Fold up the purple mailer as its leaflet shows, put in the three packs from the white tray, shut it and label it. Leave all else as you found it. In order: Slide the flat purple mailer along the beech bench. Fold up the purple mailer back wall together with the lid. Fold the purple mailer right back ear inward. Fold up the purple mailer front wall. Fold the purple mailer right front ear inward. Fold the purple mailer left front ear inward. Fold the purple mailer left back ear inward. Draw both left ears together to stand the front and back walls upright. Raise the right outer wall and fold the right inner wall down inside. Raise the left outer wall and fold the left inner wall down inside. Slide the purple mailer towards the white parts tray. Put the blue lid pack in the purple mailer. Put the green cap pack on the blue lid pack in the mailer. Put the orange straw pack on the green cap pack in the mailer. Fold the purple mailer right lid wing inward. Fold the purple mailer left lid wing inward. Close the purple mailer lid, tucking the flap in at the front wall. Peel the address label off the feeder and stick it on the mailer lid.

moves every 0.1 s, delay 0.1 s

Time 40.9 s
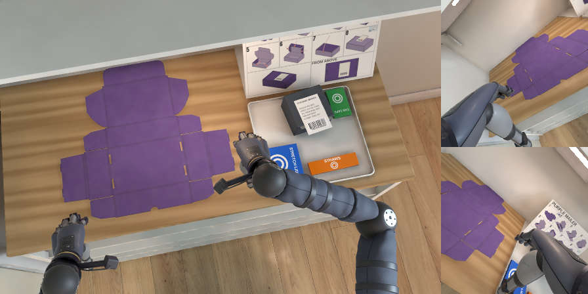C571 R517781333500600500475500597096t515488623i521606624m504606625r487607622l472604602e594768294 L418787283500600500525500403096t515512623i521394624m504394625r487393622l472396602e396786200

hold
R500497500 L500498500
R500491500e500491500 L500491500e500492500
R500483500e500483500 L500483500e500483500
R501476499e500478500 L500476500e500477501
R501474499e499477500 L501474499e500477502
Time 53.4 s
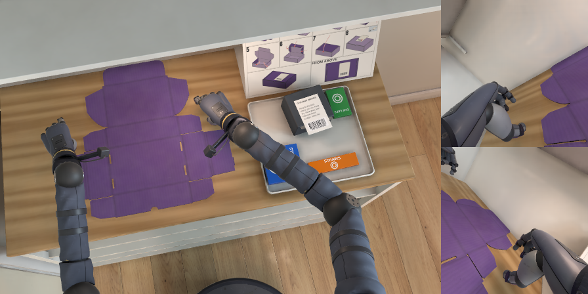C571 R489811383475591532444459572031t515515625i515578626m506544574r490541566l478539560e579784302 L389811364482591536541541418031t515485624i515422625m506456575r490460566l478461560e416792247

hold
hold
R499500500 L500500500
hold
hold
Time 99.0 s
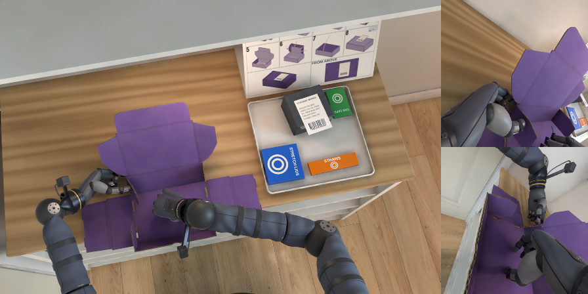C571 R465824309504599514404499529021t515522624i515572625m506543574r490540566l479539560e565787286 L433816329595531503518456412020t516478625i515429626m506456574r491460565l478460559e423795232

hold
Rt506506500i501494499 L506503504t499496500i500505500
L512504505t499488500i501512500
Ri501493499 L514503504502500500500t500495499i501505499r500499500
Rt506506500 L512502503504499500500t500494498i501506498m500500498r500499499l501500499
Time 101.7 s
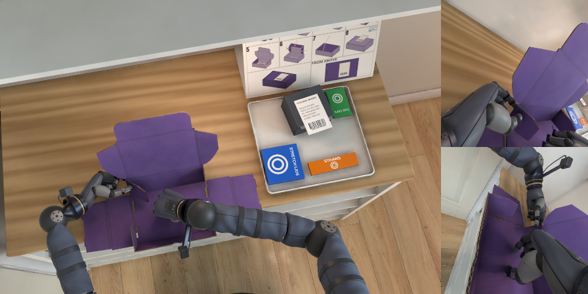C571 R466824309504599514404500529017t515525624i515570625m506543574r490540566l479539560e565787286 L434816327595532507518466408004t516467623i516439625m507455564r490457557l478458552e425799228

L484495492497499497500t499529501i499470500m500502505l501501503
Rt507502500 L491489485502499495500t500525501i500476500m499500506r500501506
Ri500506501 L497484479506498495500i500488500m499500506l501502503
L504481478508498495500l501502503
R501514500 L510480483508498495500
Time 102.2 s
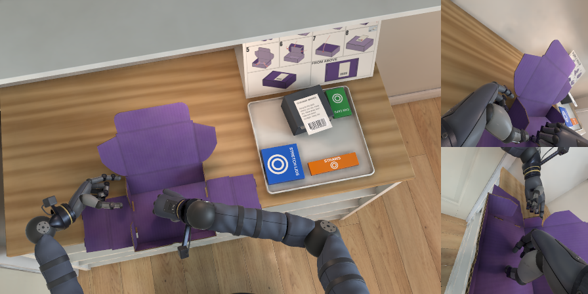C571 R466824309504599514404500529018t515524624i515570625m506543574r490540566l479539560e565787286 L429810319596526510519466408054t515500625i515406625m506457573r490460565l479461557e422800223

L516484493506499496500m500500501
L520490502503499497500r500500501l500500501
Rt506502500 L520496506
L519502506l500499501
Rt506501500i500506501 L513508500501501500500
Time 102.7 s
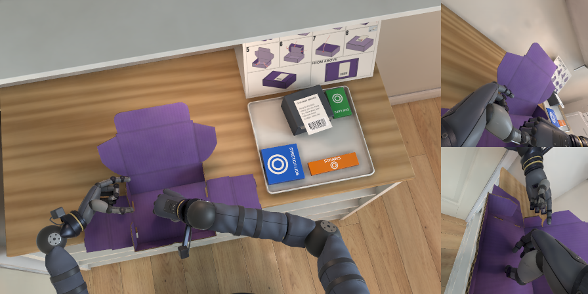C571 R466824309504599514404500529018t515524624i515571625m506543574r490540566l479539560e565787286 L439802317597520514520472406055t515501625i515406625m506457574r490460566l479462559e427806216

L506513492
L502511487501500500500
L502508485
L502506485
L501506486
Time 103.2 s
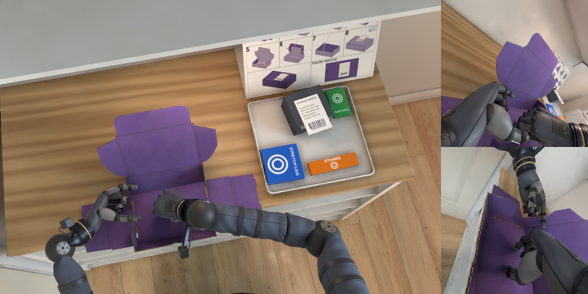C571 R466824309504599514404499529018t515524624i515570625m506543574r490540566l479539560e565787286 L443806311597520514519474405055t515501625i516405625m506457574r490460566l479461559e430809210

L501506487i499500500
Rt505501501i500506501 L501507488
L501508488
Rt505500501 L501509490500500500500
L500510494506500501500i498499500
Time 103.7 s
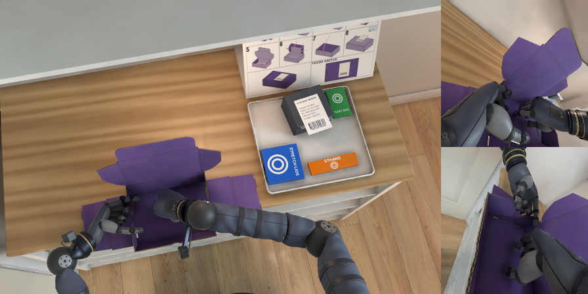C571 R466824309504599514404499529018t515524624i515571626m506543574r490540566l479539560e565787286 L444808304597521514519475405055t515501625i516406625m506457574r490460566l479461559e431811202

L499510498511500502500
L499508500508500501500
hold
Lt499497500i499503500r500500499
Rt505499500i500505500 Lt499492501i500508501m500500498r500500498l500500499
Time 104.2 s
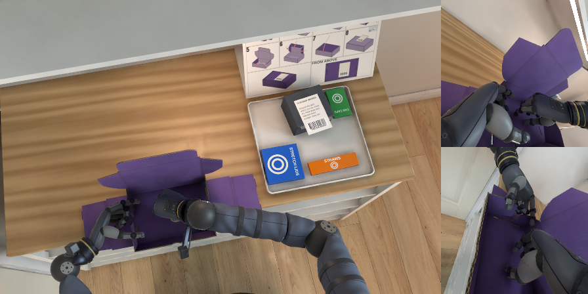C571 R466824309504599514404500529018t515524624i515571626m506543574r490540566l479539560e565787286 L444811302596521517520486403055t516502625i515405626m506457574r490460566l479461559e435813199

Lt499487501i500513501m500500497r500500497l500500497
L498504503501500500500r500500497
Ri500504501 L498504504503500500500t499493500m500500497r500500497
R501513500 L499504505t499496499i500503499m500500497r500500497l501499498
L499504505501501500500t498497499i500503499m500500497r500500497l501499498
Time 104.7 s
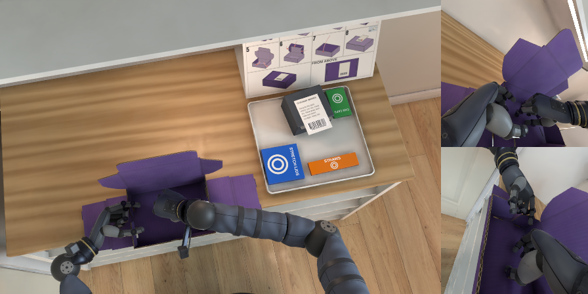C571 R466824309504599514404500529019t515524624i515571625m506543574r490540566l479539560e565787286 L444811303596521518520489403037t517489626i516418627m506457570r491460562l479461556e435814200

Rt504499501 L498504504501501500500t498495499i500505499m501500497r500500497l501499498
L498504504501500500500t498491499i500508499m501500497r500500497l500500498
L498504505501500500500t498490499i500509499m500500497l500500498
Ri500504501 L498504505501500500500t499490499i500508499m500500497r499499498l500500498
Rt504499501 L499504505502500500500t498495499i499503499m500499498l500499498
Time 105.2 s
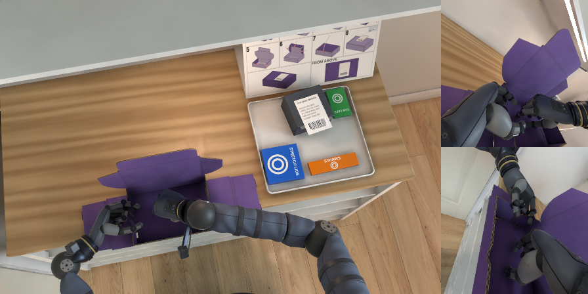C571 R466824309504599514404500529018t515524624i515571625m506543574r490540566l479539560e565787286 L444811304596521517520491402022t517480624i516429625m507457566r491460558l479460553e435814201

L499504505502500501500t499500500i499498500r499498500l500499499
L498504505503500501500t499503500i499496500m500499502l500500501
L498505505503500500500i499495501m500500503r500499502l500501503
L498505505503500500500t499503500m500500504r500500503
L498506505503500500500i499496500m500501504r500501503l500501503
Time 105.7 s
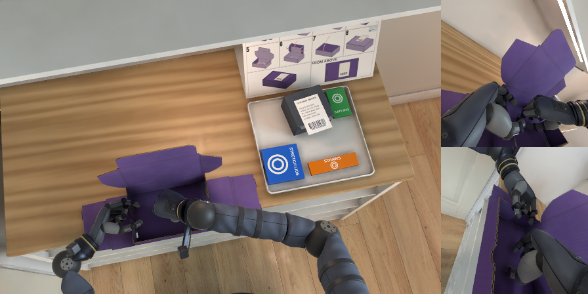C571 R466824309504599514404500529018t515524624i515571626m506543574r490540566l479539560e565787286 L444812306596521519520497402022t517479624i516429625m507456566r490458559l478460554e436814203

Rt504498501i500503501 L498509505500500500500t498502500i499496500m500500504r500501503
L498511504497500499500l501500502
L498510502496500499500m500500502r500500502l501500502
Lt498502500m500500502r500500502
Ri500503500
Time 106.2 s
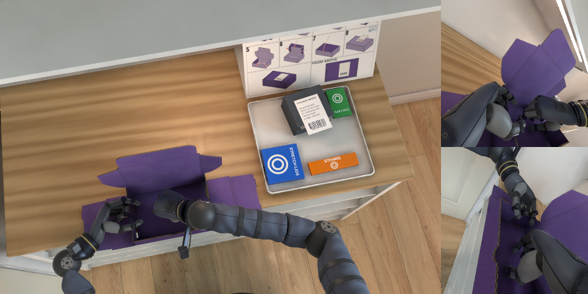C571 R466824309504599515404499529018t515524625i515571626m506543574r490540566l479539560e565787286 L443812306596521519520498402023t517480624i517428625m507457571r490459563l479460557e437814203

Li498496500l500500501
Rt503495501i500506500 L499509503
Rt503485500i500515499 L502510504m500500501
R501512501t504475499i501524499 L506511504
R503502501t504471498i501525498 L509511505
R506489502498502500500t504471498i501519498 L510511504r500500501
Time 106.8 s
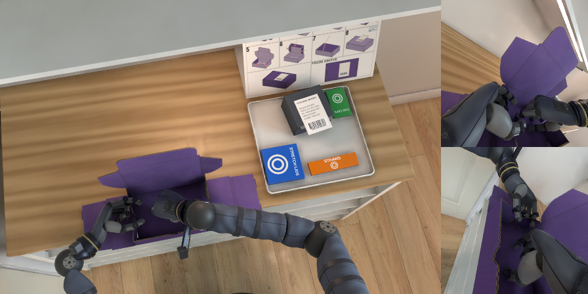C571 R465824309504599514404500529034t514517624i515588625m506543574r490540566l479539560e565787286 L445813307596521519520498402024t519481624i517427625m507457572r490459564l478461558e437814203

R510476504499504503500i500501500e512493507 L510511504
R514469505499506505500t498503501i499492501 L509511503
R524469506497509506500t498510502i499490502 L505512502
R532469508496512508500t498511502 L502514502
R537472509497514509500
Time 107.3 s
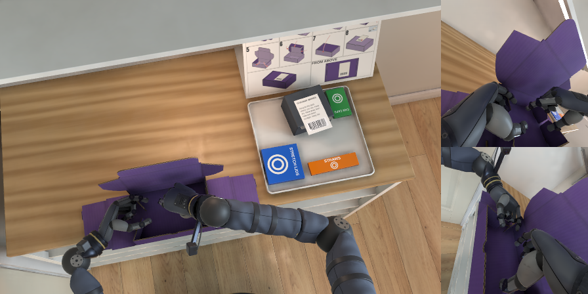C571 R474811310498599511408494539051t516501624i515590625m506543574r490540566l479539560e572785288 L449814308596522519520498402028t521484624i517425625m507457572r490459565l478461558e439815203

R538477509498515510500i500499500 L501514501
R536486507500514510500
R534496504503514510500
R533504501505514510500
R532508500506514510500
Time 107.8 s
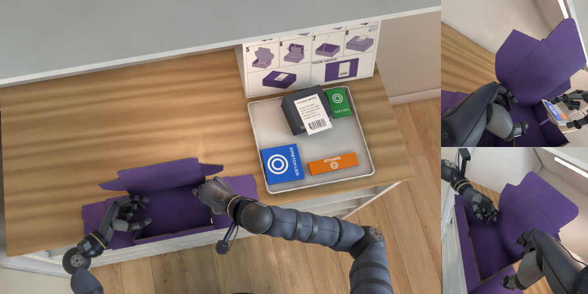C571 R493802313482597515425477561046t515505624i515588625m506543574r490540566l479539560e593789283 L449814308596522519520499402028t521484624i518424625m507457572r490459565l478461558e440815203

R531510500506514510500
R530511500506514510500
R530512499507514510500
R530513498508514510500e529512458
R529514496509512510500
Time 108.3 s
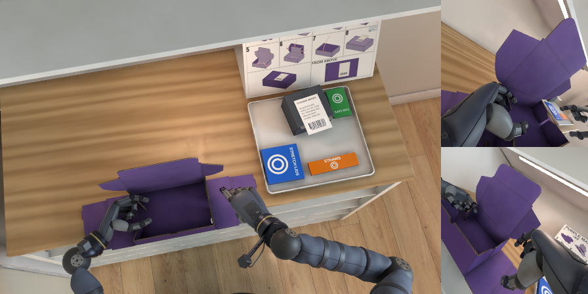C571 R510806312470589533449456574046t515505624i515588625m506543574r490540566l479539560e611798265 L449814308596522519520499402028t521484624i518424625m507457572r490459565l478461558e439815203

R527516493511511509500
R525519492512510508500
R522521491513508507500
R518523493511506506500
R513525496509505504500e499508456
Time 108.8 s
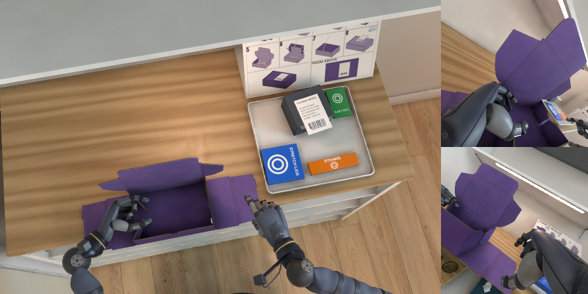C571 R524814308464575556470434569046t515505624i515588625m506543574r490540566l479539560e623803237 L449814308596522519520499402028t522484624i518424625m507457572r490459565l478461558e439815203

R507527500506503502500e494507469
R503527502503502501500e492507479
R500517503e494504489
R499507503e498502497
hold
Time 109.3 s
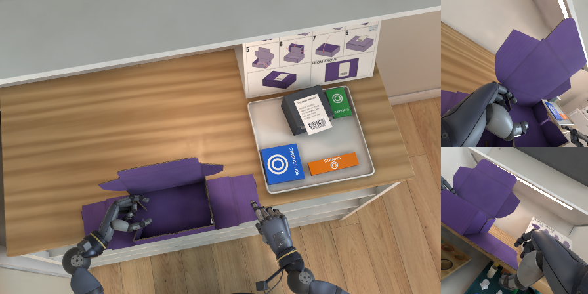C571 R527825307464569563476428565046t515505624i515588625m506543574r490540566l479539560e621806222 L449814308596522519520499402028t522484624i518424625m507457572r490459565l478461558e440815203

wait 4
R498501502
hold
hold
hold
R498501508 L501513501
R496501515
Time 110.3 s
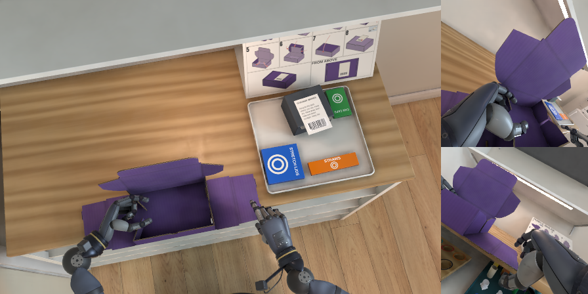C571 R527825307464569563476428565046t515505624i515588625m506543574r490540566l479539560e621807222 L449814308596522519520499402028t522484624i518424625m507457572r490459565l478461558e440815203

R496501518 L501512501
R496499516499500500500
R498486511498501503500
R500472506496501505500
R499465504495501506500e509491520
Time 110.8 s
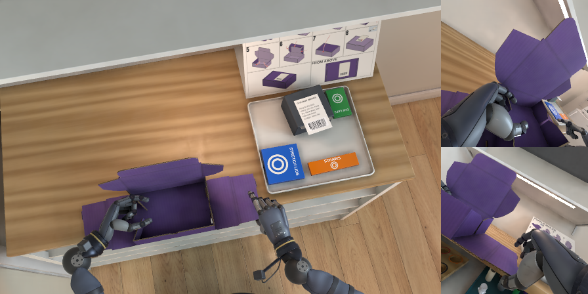C571 R526822314463569562477429566047t515504624i515588625m506543574r490540566l479539560e619807228 L449814308596522519520499402028t521484624i518424625m507457572r490459565l478461558e440815203

R494464503494501505500t499502500
R488466502494501505500 L500510501501501499500
R483468501494501505500 L500508500504501499500
R478470500493501504500 L500504500508500500500i497501500r500500499
R475473499492501504500e473507527 L500502500510500501500i498501500
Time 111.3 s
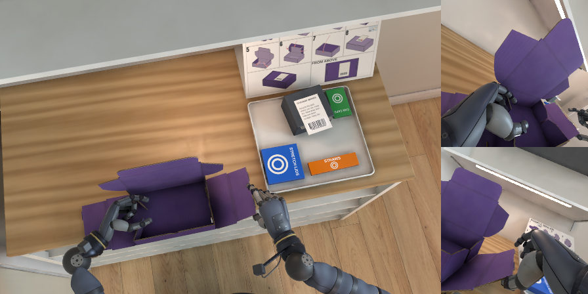C571 R522804314457571556486434574047t514504624i515588625m506543574r490540566l479539560e618806239 L449814308596522519519502402028t522483624i517423625m507457572r490459565l478461558e440815204

R471478498491501504500t501502500 L501502500508500501500
R468482497490501504500t501503500
R466487497490500502500
R466492497491500501500t502502500
R478497498494500500500 L500505501r500500501
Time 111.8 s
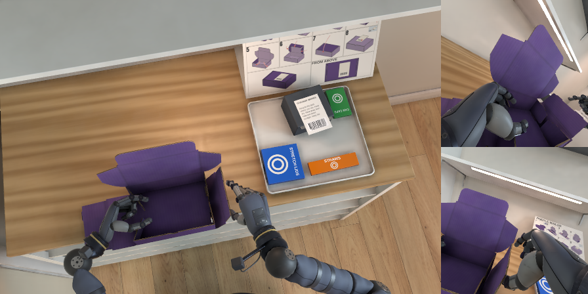C571 R506793312453576544491446584045t514506624i515588625m506543574r490540566l479539560e599811251 L449813308595522522520512403027t522482624i515424625m507457572r490459564l478461558e442816203

hold
Rt502500500
R500500501
R499500501t502499501
Rt502499501 L500505501500500499500
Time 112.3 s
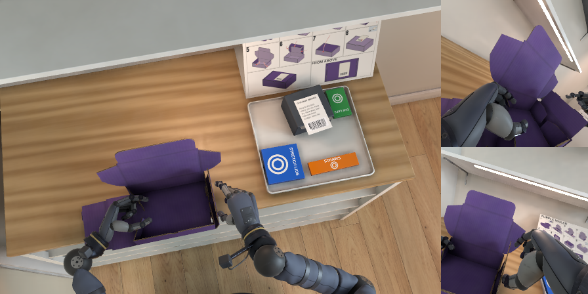C571 R501792311453579540491450586044t514507624i515588625m506543574r490540566l479539560e591812254 L449813308595521522520512403027t522482624i515424625m507457572r490459565l478461558e442816203

L501507501496500498500
Rt502499500 L501510501492500498500
Rt502498500 L500511501490500498500
R498502501499500500500t502498499 L499513501490500497500
R489503503495499497500 L498512502492500498500
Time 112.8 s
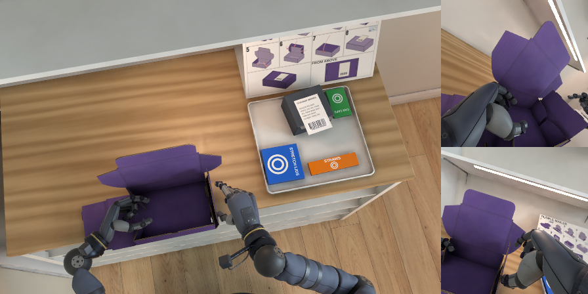C571 R501792311453578540491450586045t516506625i515588625m506543574r490540566l479539560e591812254 L450813308596521520520503402026t520482624i517427625m507457572r490459565l478461558e441815203

R479503504491497493500e475494522 L497512502
R475505503489496490500t501499500e469491526
R477506503489497489500e469490524
R479508502490498488500t501500500e473486525
R480510502490498487500t502500500e477483527
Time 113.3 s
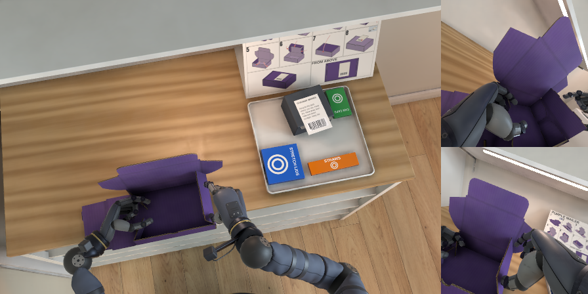C571 R493794311462589526482465592046t515504624i515588625m506543574r490540566l479539560e580808263 L450813308596522519520499402025t520483624i518428625m507457572r490459565l478461558e440815203

R482513502490500487500e476485522
R483514502490501487500t504500500
R485515502491502487500
R488515502491503487500t504500500
R490516502492505487500t505500501
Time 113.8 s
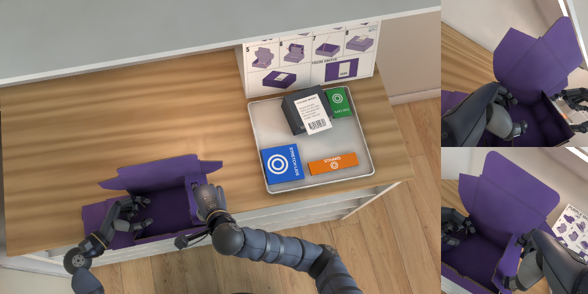C571 R486800311484598510475487596046t513505624i515588625m506543574r490540566l479539560e566801273 L450814308596522519520498402026t520483624i518427625m507457572r490459565l478461558e440815203

R492516503493504488500
R496510503494495491500e495491508
R501504503496486495500e514487517
R504501503497482497500t499500500e525483523
R505502503497482498500t497500500i501499500e527480524
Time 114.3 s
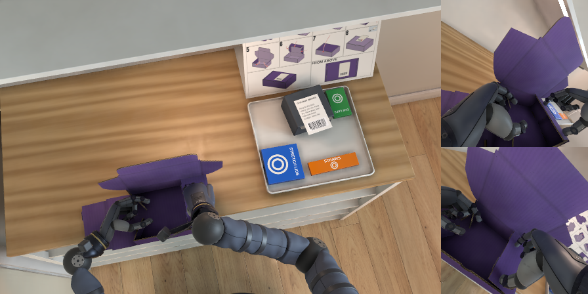C571 R484805310502600498469502595046t518505625i514589625m506543574r490540566l479539560e561795278 L450814308596522519520498402025t520482624i518427625m507457572r490459565l478461558e440815203

R504502503497482498500e526478522
R503502503498481498500i501497500e523483516
R503503503499481498500
R504504503499481498500
R503503503500481499500i502497501
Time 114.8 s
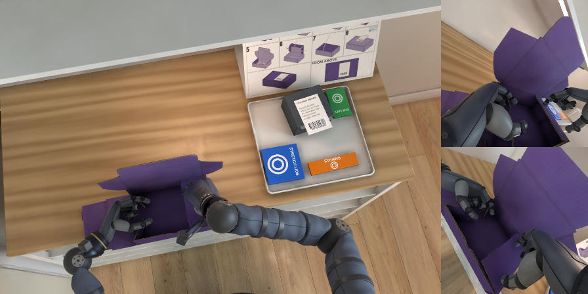C571 R487805311507600498439506579047t515505625i514589625m506543574r490540566l479539560e573786287 L450814308596522519520498402026t520483624i518427626m507457572r490459565l478461558e440815203

R503503504500481499500
R502503504500481499500
R502504505501481499500i501497500
R502504505501481499500
R502504505501481499500
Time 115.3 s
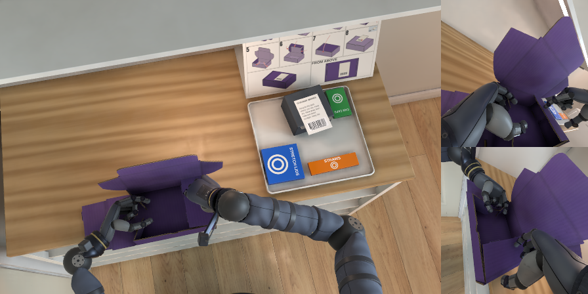C571 R490805312509600502416506554046t515505625i516588626m506543574r490540566l479539560e580784289 L450814308596522519520498402026t520483624i518427626m507457572r490459565l478461558e440815203

R502504505501481500500
R501504505501481500500i500499500
R501504505501481500500
R500504506501481500500
R500504506501481501500i501500501
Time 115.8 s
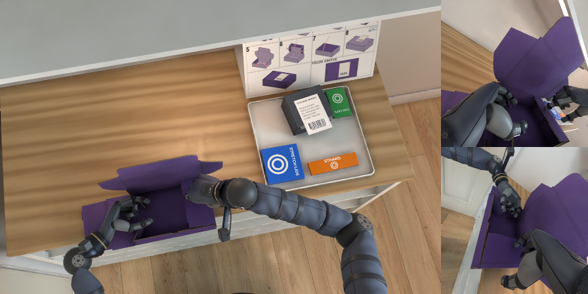C571 R491806314507599508402505522045t515505625i515587625m506543574r490540566l479539560e584782290 L450814308596522519520498402026t520483624i518427626m507457572r490459565l478461558e440815203

R499504505501482501500
R499504504500489500500
R499503503500496500500
hold
Ri500501500
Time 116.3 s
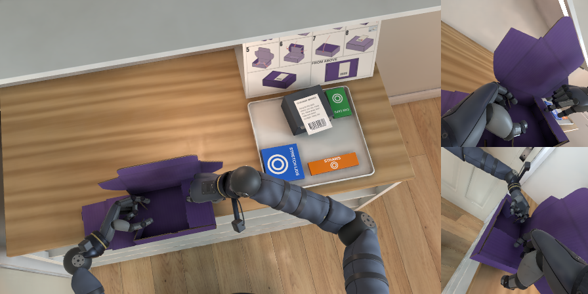C571 R491806315503599511400503498046t515505625i515587626m506543574r490540566l479539560e585780291 L450814308596522519520498402026t520483624i518427626m507457572r490459565l478461558e440815203

R499504502t500502499i500499499
R501509503t500510499i500491499
R502515505500499499500t500511500i500490500
R502517505t500512500i500487500
R500516503499500498500t500511500i500488500
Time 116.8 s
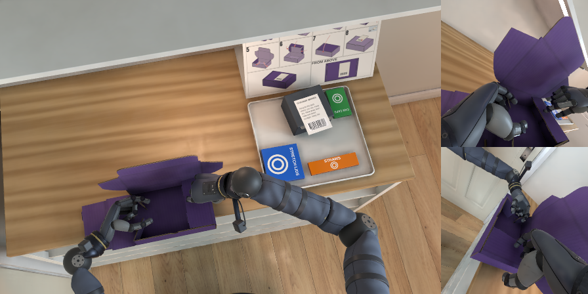C571 R492809316502599511400502497037t515512624i515584625m506543574r490540566l479539560e586782290 L450814308596522519520498402026t520483624i518427626m507457572r490459565l478461558e440815203

R499514502t500509500i500489500
R497512502500501498500t500508500i501488500
R498511502t500499500i501496500
R498510501500500498500t500501499i501494499m500500499r500500499l500500499
R499509501m500500498r500501498l500500498
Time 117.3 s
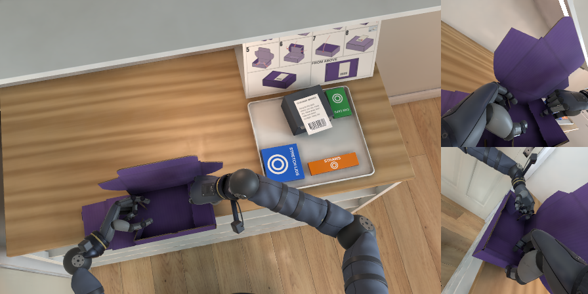C571 R491814316504599511400504498019t515524624i515573626m506543574r490540566l479539560e585783289 L450814308596522519520498402026t520483624i518427626m507457572r490459565l478461558e440815203

R500508501500500498500t501507499i501491499
R501507501m500500498l500500498
R501506501499500498500r500500499
R502505502499500498500t500505500i501494499
Rt500505499i501493498
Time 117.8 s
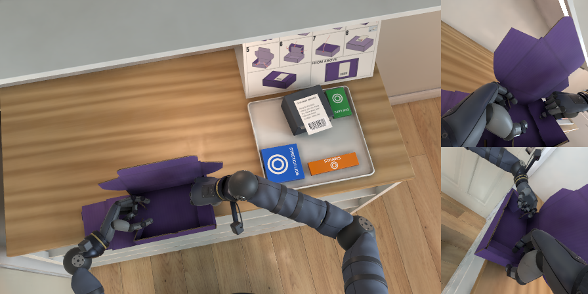C571 R492816316506599511400506497014t515527623i515569625m506543571r490541564l478539557e585784288 L450814308596522519520498402026t520483624i518427626m507457572r490459565l478461558e440815203

R501503502r500500499
R500502501500501499500t500504499i501492498m500500499
Rt501504499l501500499
Rt501505499i501491498r500500499
Rt501506499i501491498m500501499
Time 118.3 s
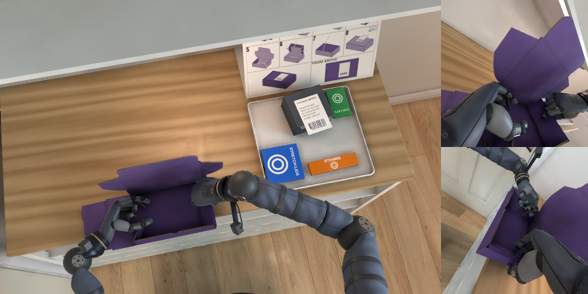C571 R493817316507599511400507498010t515530623i516566624m506543570r490541563l479539557e586784288 L450814308596522519520498402026t520483624i518427626m507457571r490459565l478461558e439815203

R500501502t501507498i501490498r500501499l500501499
R502501502500499501500t502509498i501490498
R503500502500499503500t502511497i501489497m500500499
R504499502499500505500t502511497i501489497r500500499
R504498502499500506500t502511497i502487496
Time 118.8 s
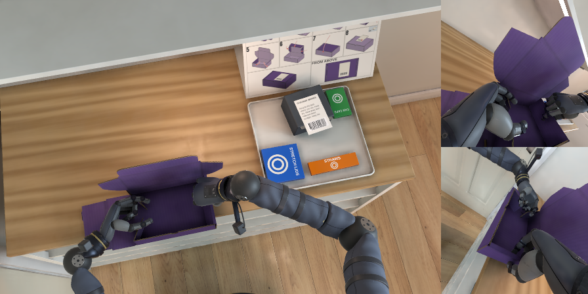C571 R493817316505599511400505497004t515534623i516562624m506544569r490541562l479540555e587784288 L450814308596522519520498402026t520483624i518427626m507457571r490459565l478461558e439815203

R502498502500499507500t501510497i502486495l500500499
R502498502500499507500t502510497i503484495
R501498502499499507500t502511497i503483494m500500499r499500499
R501498502499499507500t502512496i503481493
R501498501500500507500t502513495i503479492
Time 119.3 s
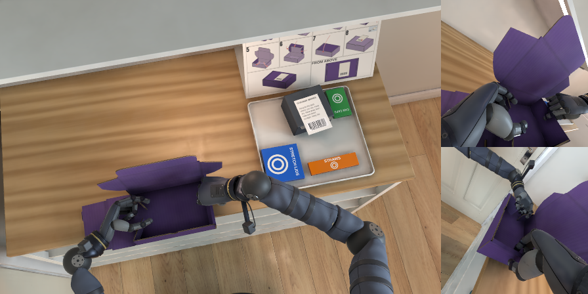C571 R494816316493599510400493496000t516538622i517561625m507544568r490541561l478540555e592787285 L450814308596522519520498402026t521483624i518427626m507457571r490459565l478461558e439815203

R501498501500500507500t502514494i503478491
Rt502515494i503478491m500500499r500501499l501500499
R500500501t502516494i502478490
Rt502517493i502476489
Rt502519492i502475488r500500499
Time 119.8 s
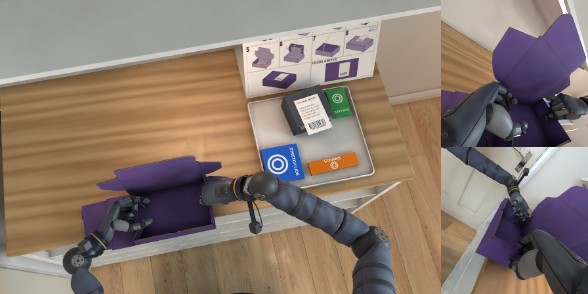C571 R495815316484598510401485496000t516540622i518559625m507544566r490542559l479540554e596788283 L450813308596522519520498402026t521483624i518426626m507457571r490459565l478461558e439815203

Ri503474487m500500499
Rt503520491i504473487l500501499
R499501502t504521490r500501499 L499510502
R498503503500500499500t504521491i505474488m500501498r500501498l500501498 L499507502
R498506503500500498500t504516493i504478490r500501498 L499504502
R498509502t503514495i503481492m500501498r500501498 L499501501
R498511501t503512496i502484494 L498499501
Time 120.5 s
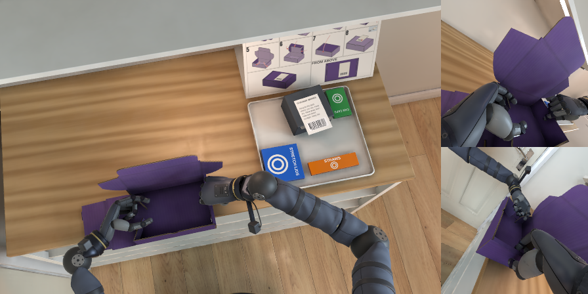C571 R494817316486598510401486495000t516540622i517558624m507545564r490543557l478542552e595788283 L450813308596522519520497402026t518483624i517426625m507457572r490459565l478461558e439815203

R498515500t502511496i501486494 L498499501
R499518501t503511496i502487495
R500521501t501511496i502489496 L499502502t499501500i499498500m499500502r500501501l500500501
R500523501 Lm499500503
R501525501i502491497m500499501 Li499498500m499499503
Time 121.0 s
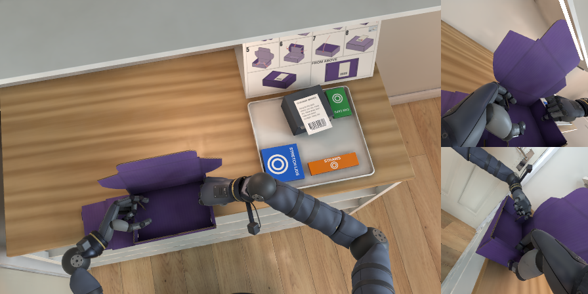C571 R494818316484598512401485495000t515536623i516556624m507546561r490543556l478542551e595789282 L449812307596521519520497402027t515483624i515423625m506457573r490460565l478461559e439815203

R501525501t502512497 Lt499502501
R502524501i501492497
Lt500501500m500499501
Lt500499500
Li499501500
R503522501t501508497i501495498m500500502 L497501503t500506500i499494500r500499500
R504517501t500502500i500499500m500500501 L491498503t500511500i499488500
